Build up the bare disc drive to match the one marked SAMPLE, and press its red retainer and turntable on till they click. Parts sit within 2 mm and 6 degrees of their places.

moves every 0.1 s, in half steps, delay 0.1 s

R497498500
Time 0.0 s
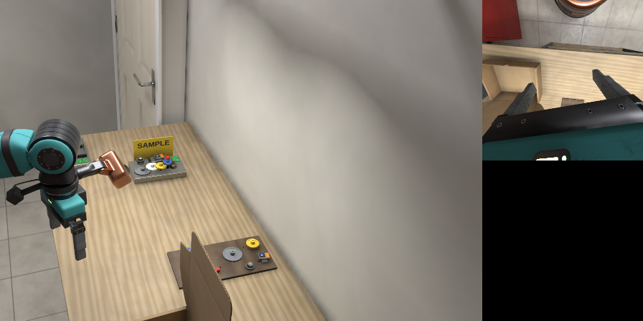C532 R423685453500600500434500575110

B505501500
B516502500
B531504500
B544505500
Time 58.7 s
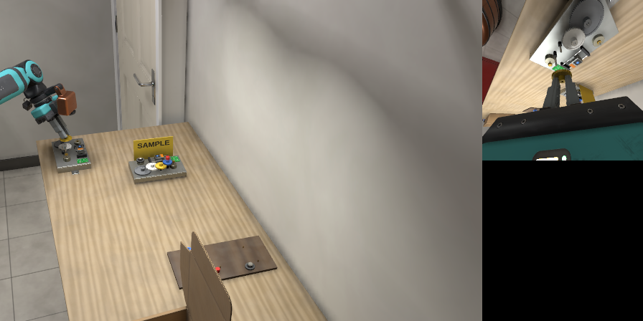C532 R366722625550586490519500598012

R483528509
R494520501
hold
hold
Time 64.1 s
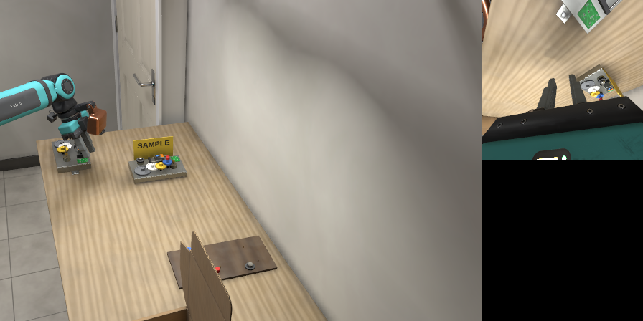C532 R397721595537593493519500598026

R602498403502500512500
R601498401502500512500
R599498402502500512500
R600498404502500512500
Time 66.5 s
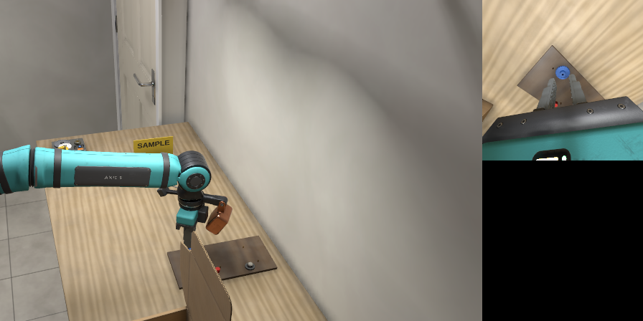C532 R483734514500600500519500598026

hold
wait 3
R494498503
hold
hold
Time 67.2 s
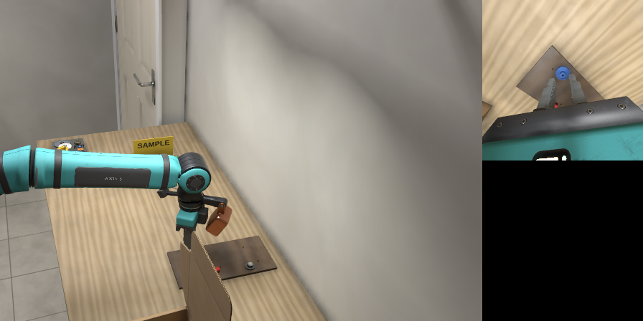C532 R483735514500600500519500598026

hold
hold
R498508500
R496520501
R496528501
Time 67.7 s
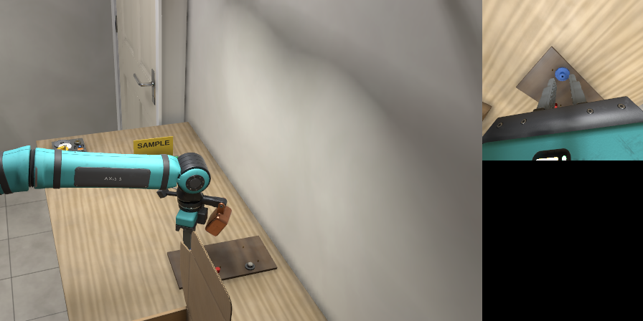C532 R483736515500600500519500598026

R496528501
R498522500
R498516500
R498510500
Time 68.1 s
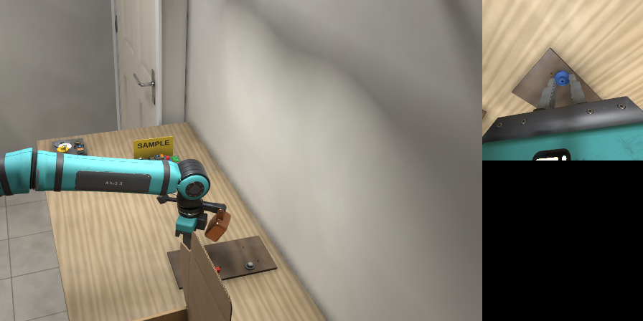C532 R483741515500600500519500598026

hold
hold
hold
R498498500500500500474
hold
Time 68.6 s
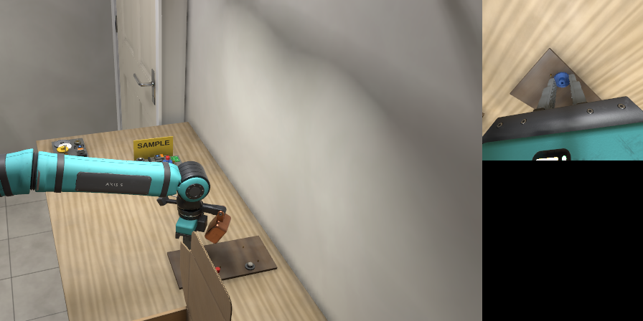C532 R483742515500600500519500598026

hold
hold
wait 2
R496480499
R494458501
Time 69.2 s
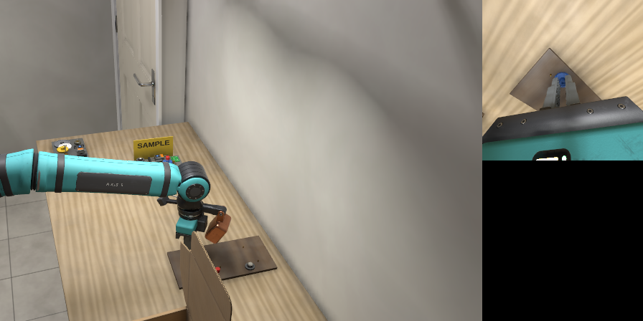C532 R483742515500600500519500598012

R489426506
R481404516
R460396534
R441402552
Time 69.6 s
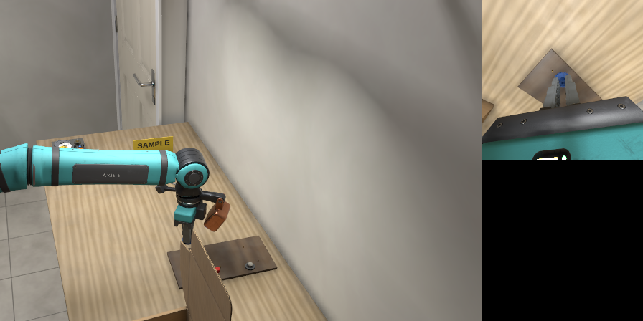C532 R481730516500600500519500598012

R420422571
R410442581
R401466588
R397480591
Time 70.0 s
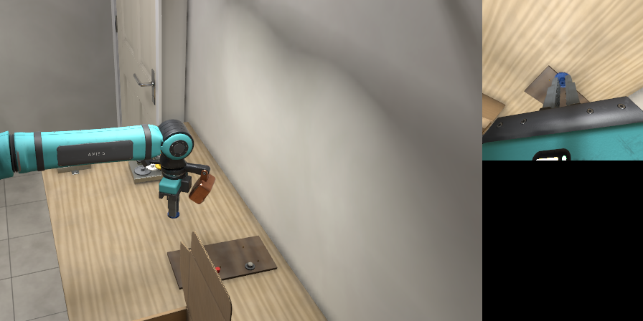C532 R469718528500600500519500598012

R396490593
R396494593
R396498593
R397498591
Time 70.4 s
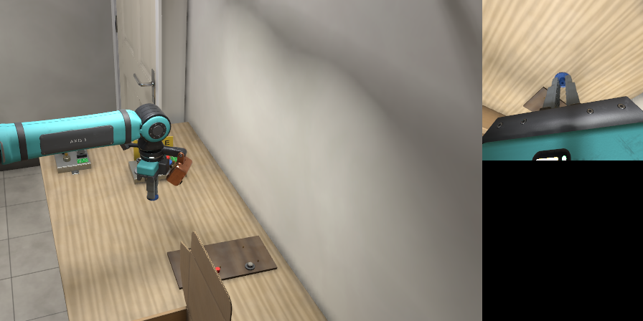C532 R452717543500600500519500598012

R397498591
R397498591
R396498593
R396500593
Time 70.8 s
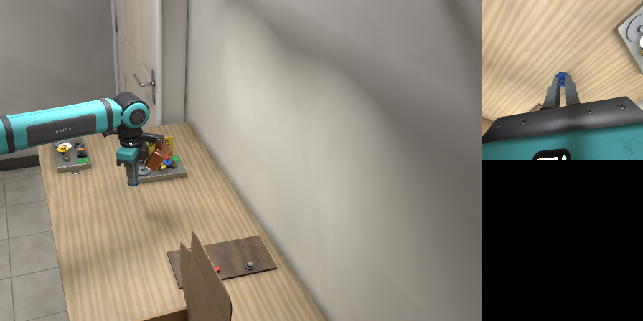C532 R435716559500600500519500598012

R396500593
R397498591
R397498591
R397498591
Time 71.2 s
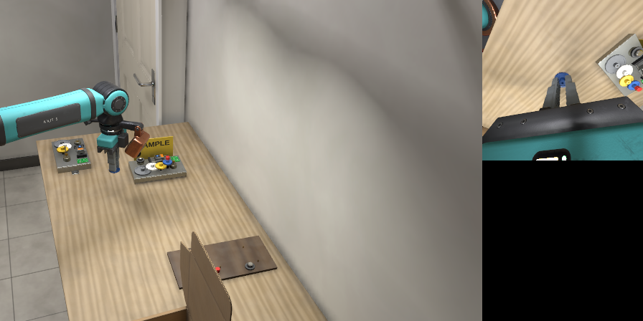C532 R418717575500600500519500598012

R398498593
R398498593
R398498593
R398500593
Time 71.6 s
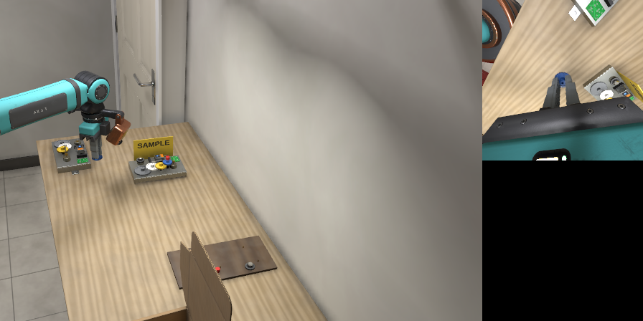C532 R401716590501600500519500598012

R397500591
R397502591
R397504591
R399508591
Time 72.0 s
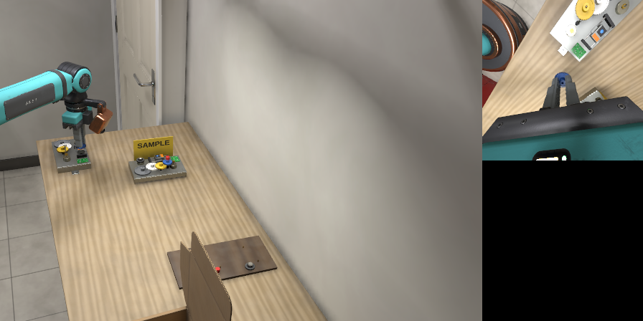C532 R384717606501600500519500598012

R408518583
R420526572
R444534549
R468534526
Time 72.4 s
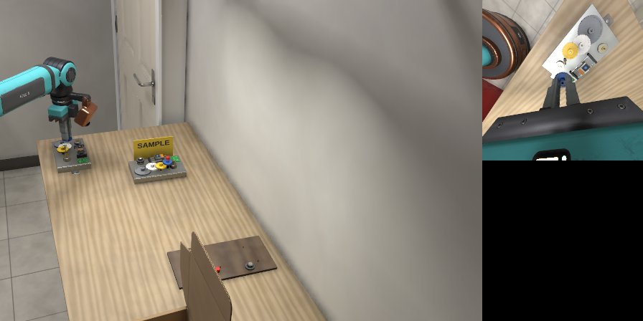C532 R369720620500600500519500598012

R487528509
R496518501
R500510500
hold
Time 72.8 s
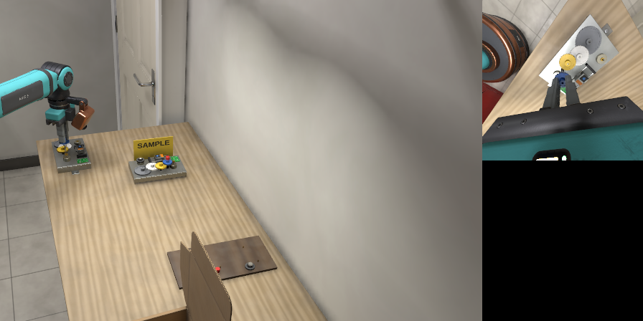C532 R366725622500600500519500598012

hold
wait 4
R501498494
hold
R503496493
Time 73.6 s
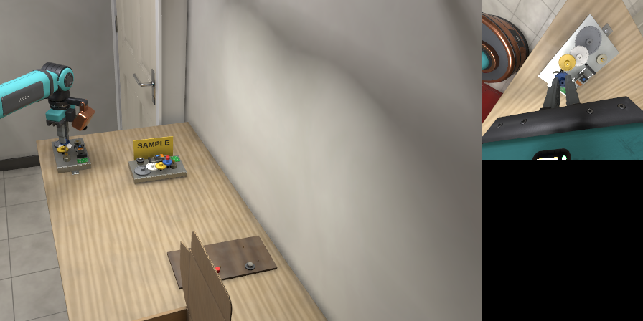C532 R366726622500600500519500598012

R501496496
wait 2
R500498498
R500502498
R500506498
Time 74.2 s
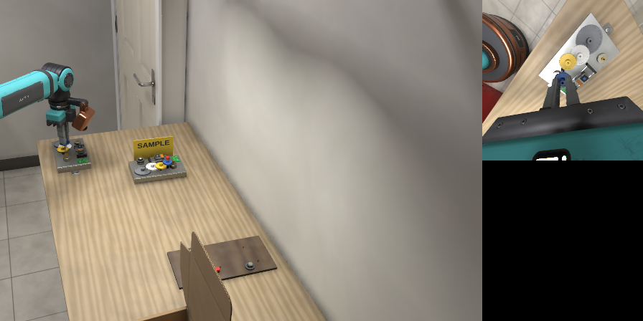C532 R367726622500600500519500598012

R499508496
R499510496
R499510496
R500510498
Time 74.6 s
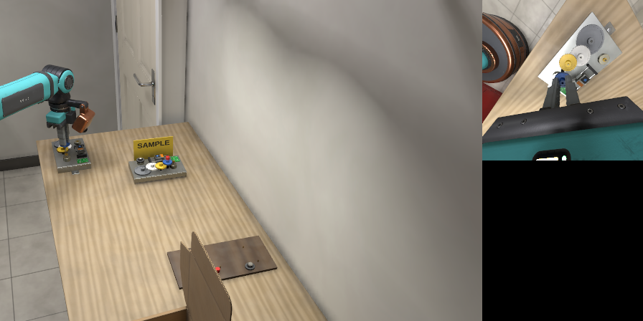C532 R366728622500600500519500598012

R500512498
R500512498
R500512498
R500510498
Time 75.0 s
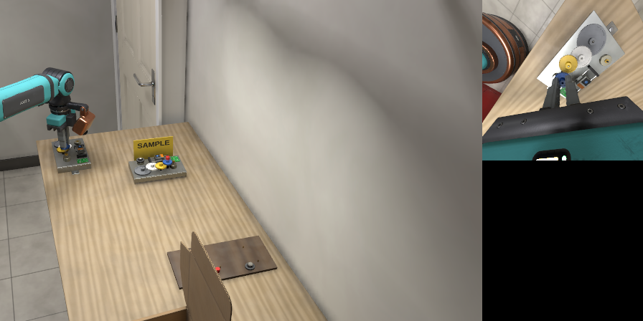C532 R366730622500600500519500598012

R500510498
R500512498
R500512498
R499512496
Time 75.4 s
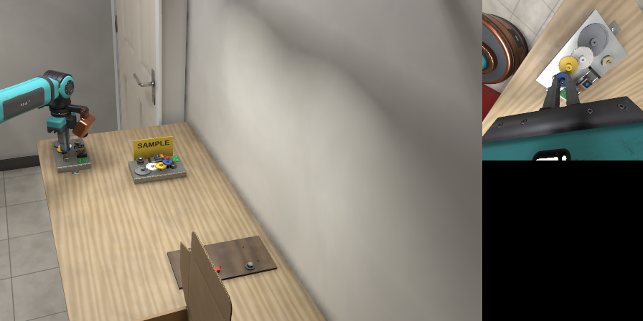C532 R366732622500600500519500598012

R499510496
R499508496
R500504498
hold
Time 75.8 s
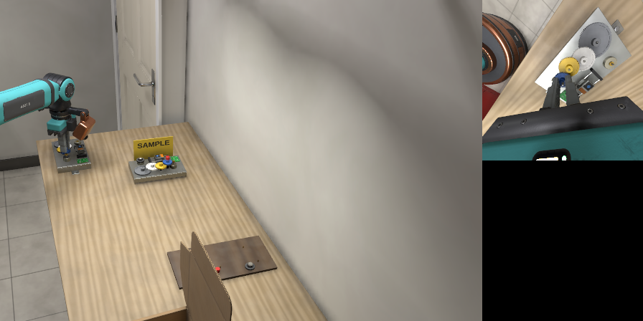C532 R366734622500600500519500598012

hold
R500498498500500500510
R502496498500500500507
hold
hold
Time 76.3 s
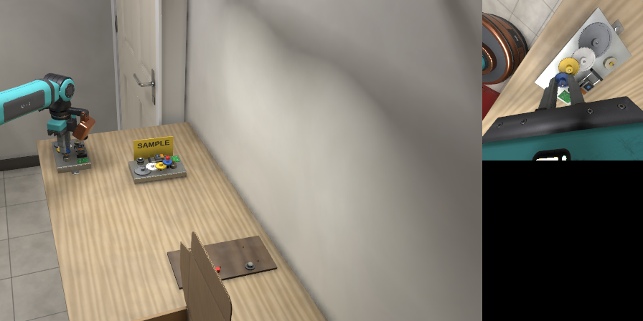C532 R366734622500600500519500598022

hold
hold
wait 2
R499478496
R503458493
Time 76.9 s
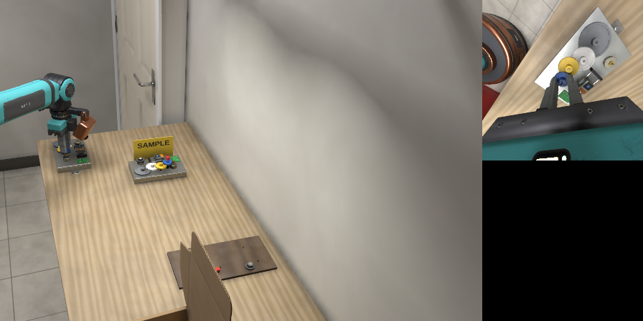C532 R367734622500600500519500598019

R520438478500494500500
R545432457500488500500
R573444434500482500500
R592460416500478500500
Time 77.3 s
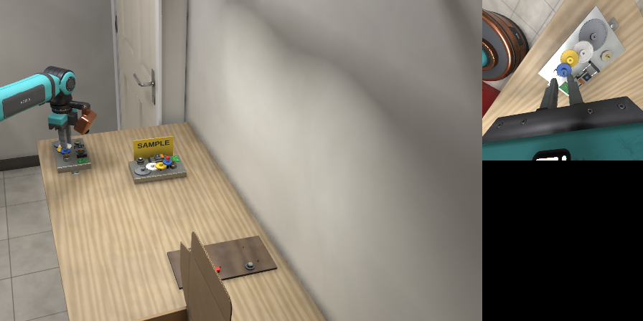C532 R369726619500600500516500599019

R602478405500474500500
R605488403500472500507
R606494401500472500500
R608496400500470498500
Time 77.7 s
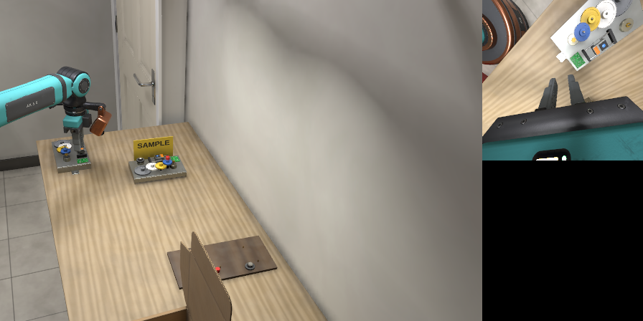C532 R386722605499600500502500600026

R608498400500470498500
R608498401500470498500
R607498401500468498500
R608498401498468498500
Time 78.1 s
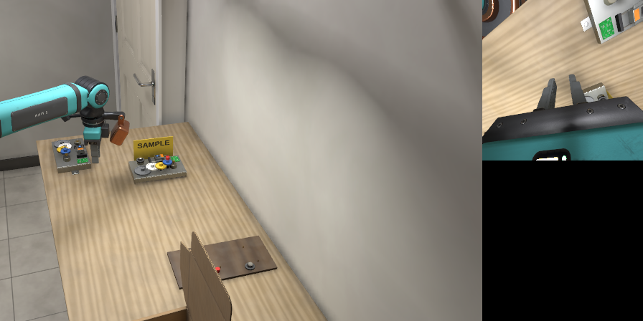C532 R404721589499600500485499599026

R609498402498468498500
R609498402498466500500
R609498401500466500500
R607500400500466500500
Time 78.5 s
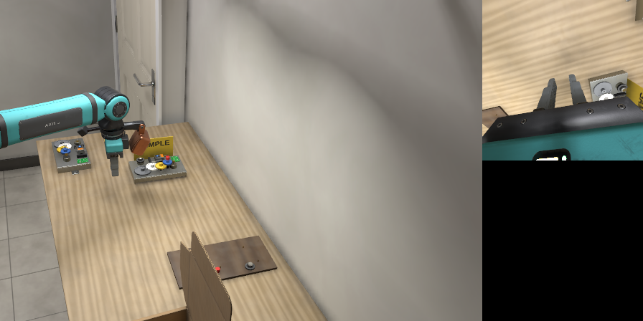C532 R422721573499600500467500594026

R608500402499466497500
R608498403499466497500
R606498403499466497500
R608498402498466499500
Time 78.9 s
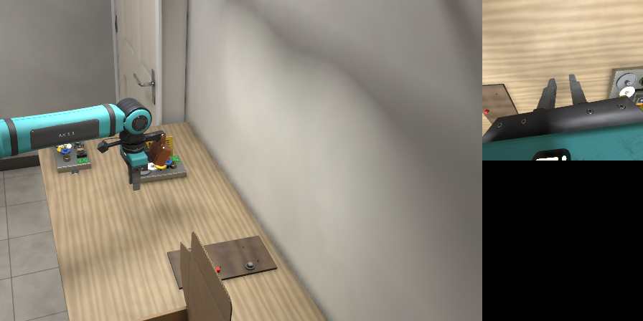C532 R440721556499600501449499586026

R607498401498466499500
R607500403498468499500
R607498402498468499500
R607500403499468499500
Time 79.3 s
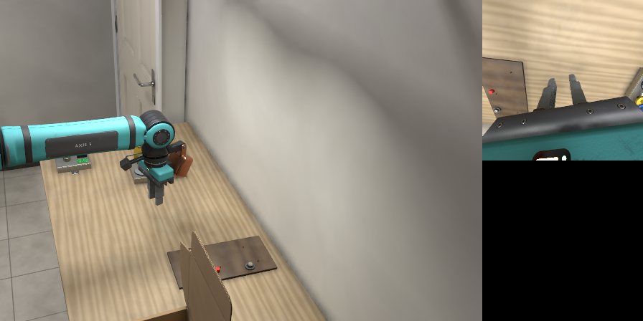C532 R458721540499600501433499574026

R607498403499468499500
R608500404499468499500
R607500403499470498500
R606504405499472498500
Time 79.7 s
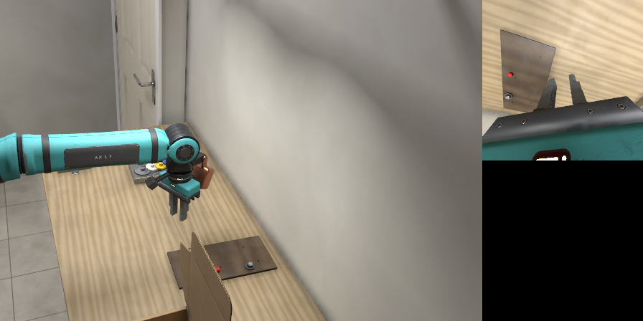C532 R476721524499600500420499560026

R604514404499472498500
R601526408499474498500
R588548420499476498500
R569564437500478500500
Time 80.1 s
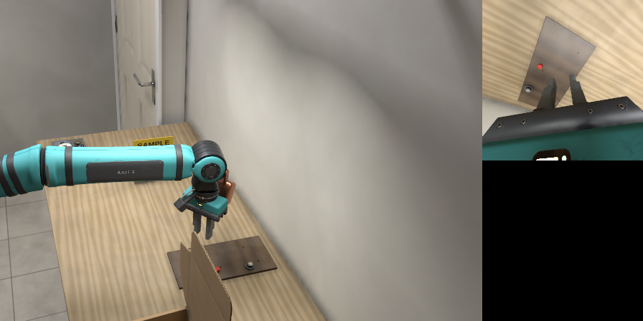C532 R495724508500600500411500546026

R543566460500484500500
R521556478499490498500
R505536491499494498500
R499520498
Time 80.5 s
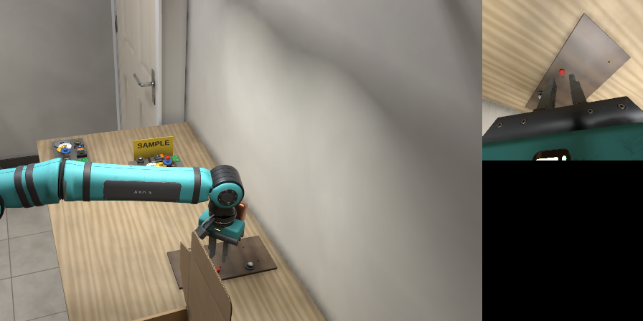C532 R504735499499600501407499537026

R498510501
hold
hold
hold
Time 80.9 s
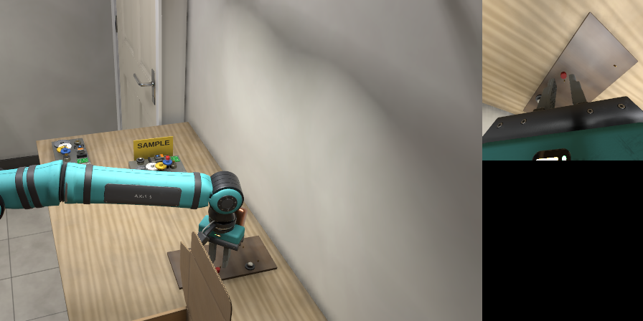C532 R504738499500600500407500536026

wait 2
R496496501
R494496502
R495496504
hold
R496496501
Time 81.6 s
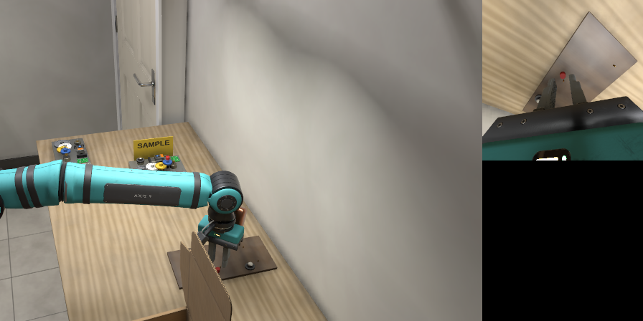C532 R504738500500600500407500536026

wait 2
R497508499
R498520501
R498528501
R496528501
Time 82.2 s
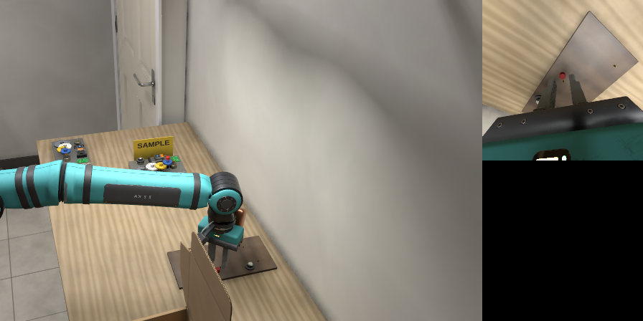C532 R504739500500600500407500536026

R496522500
R496516500
R497508499
R498504501
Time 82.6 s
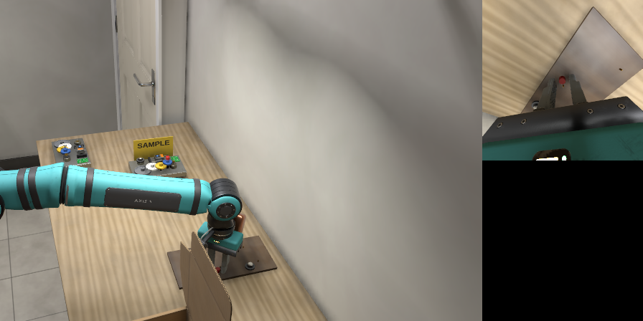C532 R504744500500600500407500536026

hold
R498498501500500500474
hold
hold
